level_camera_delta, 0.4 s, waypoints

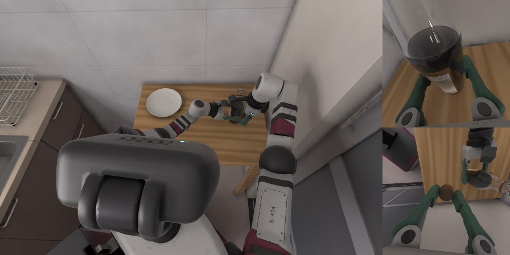R 182 682 443, -14 99 10, 34 -5 94, 30. L 186 833 572, 92 37 12, 13 0 -99, 65. Camera 919, -4 86 51, 100 5 0

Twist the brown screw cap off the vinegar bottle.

R490578512511530512470 L499517514500499500535
